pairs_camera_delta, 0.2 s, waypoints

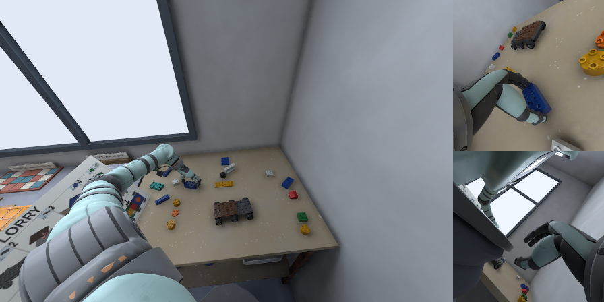R 208 374 264, -41 -6 91, -30 -93 -20, 35, tips 13 16 104, 18 63 106, 4 64 105. L -181 169 774, 5 78 63, -97 -11 22, 60, tips 13 -2 104, 20 -75 105, 5 -75 106. Base. Head 40 35. Camera 624, -5 -78 -63

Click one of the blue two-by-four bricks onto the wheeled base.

R: position x=+0 y=+0 z=+0 grip=-1 thumb thumb_x=+0 thumb_y=+0 thumb_z=+0 index index_x=+0 index_y=+0 index_z=+0 | L: position x=+0 y=+0 z=+0 grip=-17 thumb thumb_x=+1 thumb_y=-34 thumb_z=-5 index index_x=-1 index_y=+17 index_z=-1 middle middle_x=+0 middle_y=+14 middle_z=-3 | base forward=+0 left=+0 turn_left=+0.0
